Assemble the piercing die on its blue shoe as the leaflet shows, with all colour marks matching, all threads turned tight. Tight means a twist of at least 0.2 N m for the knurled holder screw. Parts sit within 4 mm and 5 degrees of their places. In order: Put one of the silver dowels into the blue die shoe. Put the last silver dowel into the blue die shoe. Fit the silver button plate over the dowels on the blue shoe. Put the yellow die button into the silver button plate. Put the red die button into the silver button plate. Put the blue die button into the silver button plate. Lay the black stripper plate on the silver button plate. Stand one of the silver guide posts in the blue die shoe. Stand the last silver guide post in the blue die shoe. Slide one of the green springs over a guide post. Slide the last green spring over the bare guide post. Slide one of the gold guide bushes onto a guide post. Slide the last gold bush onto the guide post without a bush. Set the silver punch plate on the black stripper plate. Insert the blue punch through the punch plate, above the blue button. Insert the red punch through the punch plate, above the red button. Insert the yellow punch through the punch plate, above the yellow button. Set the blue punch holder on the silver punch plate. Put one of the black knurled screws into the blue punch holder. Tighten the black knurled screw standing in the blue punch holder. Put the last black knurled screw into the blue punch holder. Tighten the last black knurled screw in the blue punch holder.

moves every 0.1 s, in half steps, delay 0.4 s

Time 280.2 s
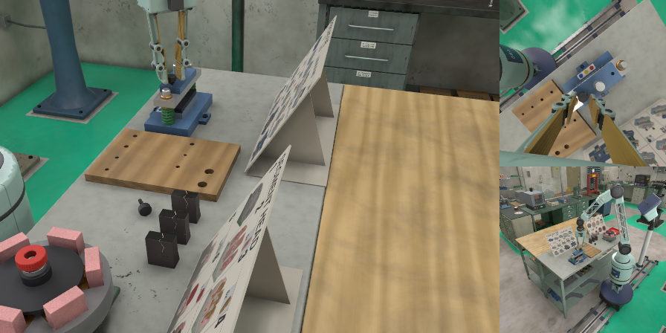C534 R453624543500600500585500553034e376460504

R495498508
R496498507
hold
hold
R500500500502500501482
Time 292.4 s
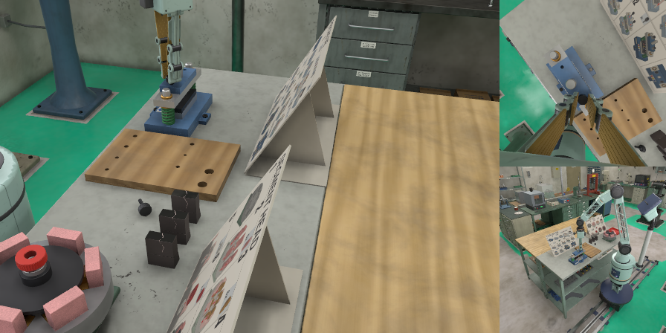C534 R452625544500600500551500414024e376460504

R498498499499580502500
R498498499499582502500
R498498499499580502500
R497498501499580502500
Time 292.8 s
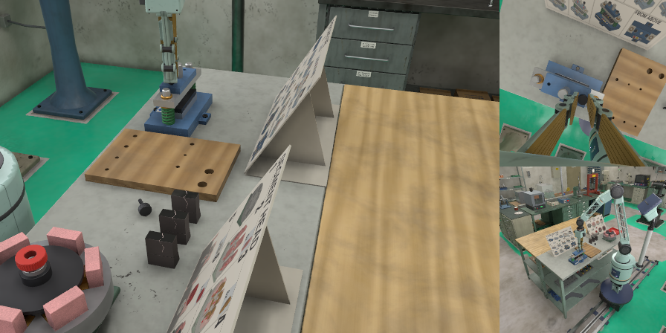C534 R452625544499600500494500400024e376460504

R497498501499580502500
R499498502499582502500
R499498502499582502500
R499498502499580502500
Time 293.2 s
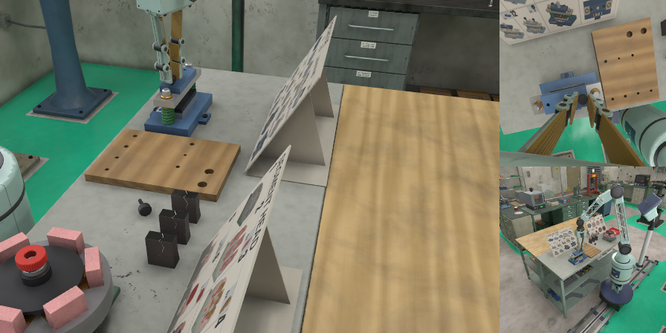C534 R452625544499600501438500421024e376460504

R499498502499580502500
R499498502499580502500
R499498502499582502500
R500498500501582503500
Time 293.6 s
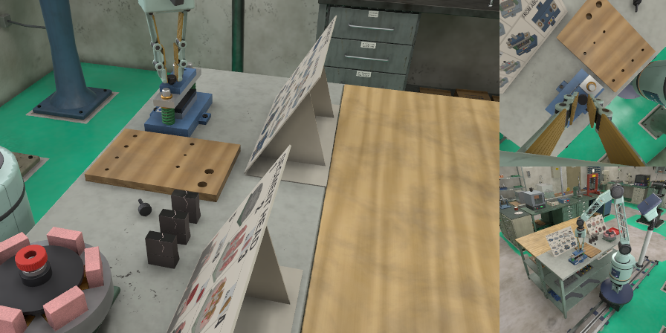C534 R452625544500600501404500471024e376460504

R500498500501580503500
R500498500500580500500
R499498502499576502500
R502498501500548500500
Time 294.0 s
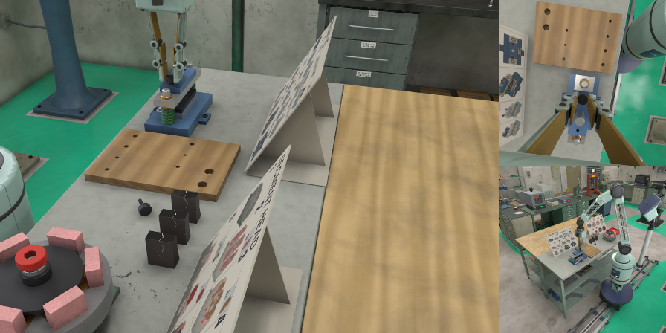C534 R452625544500600500405500530024e376460504

hold
hold
hold
R500498500500500500510
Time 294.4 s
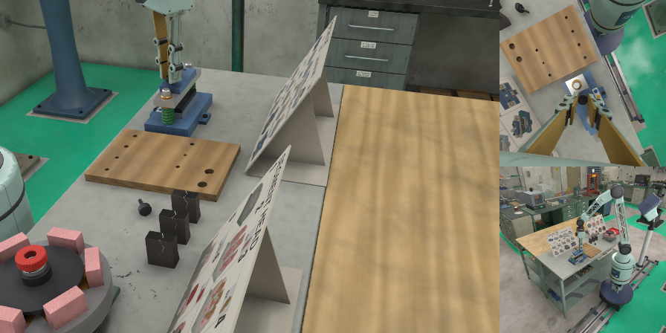C534 R452625544499600500435499576024e376460504

R500498500500500500508
hold
hold
R500500500500480500500
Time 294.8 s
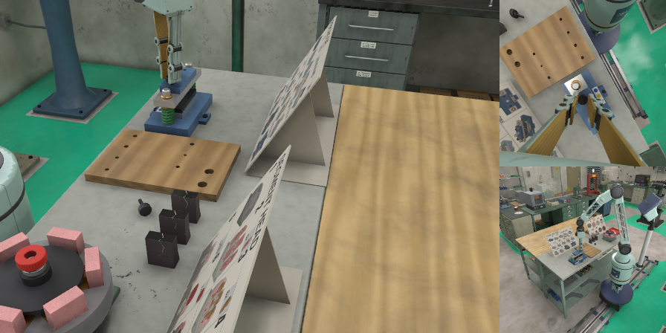C534 R452625544499600500437499578024e376460504

R500500500500446500500
R500500500502424501500
R500500500502418501500
R500500500501418498500
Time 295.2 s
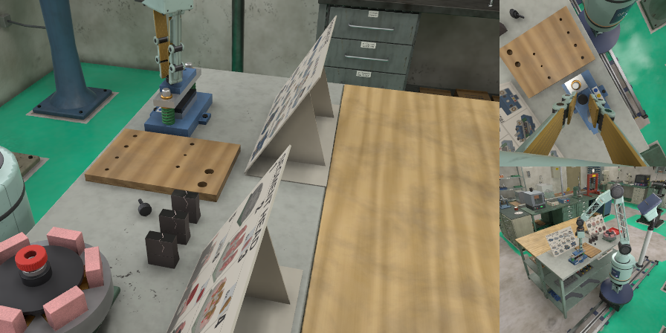C534 R452625544499600500436499577033e376460504

R500500500501418498500
R500500500500418500500
R502500501500416500500
R500500500500416500500
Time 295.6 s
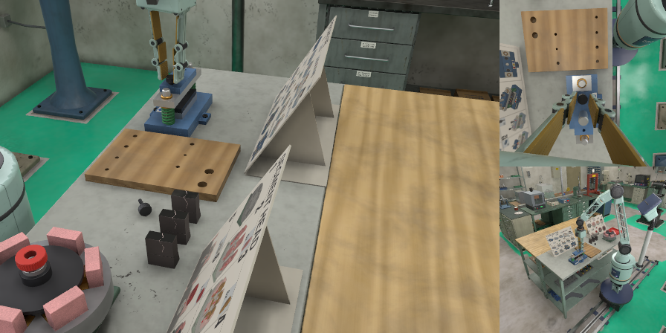C534 R452625544499600500406499533033e376460504

R500500500502418501500
R500500500502420501500
R500500500500418500500
R500500500501416498500
